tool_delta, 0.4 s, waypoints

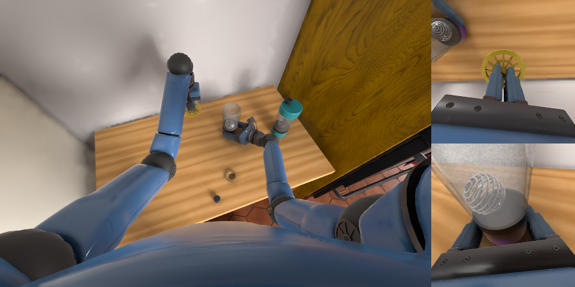R 73 775 528, -74 36 57, 61 0 79, 74. L -103 598 519, 3 99 12, -100 4 -7, 10. Base. Camera 795, 0 87 50, 100 0 0

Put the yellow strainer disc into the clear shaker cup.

R499500500500500500491 L497403467503500501496
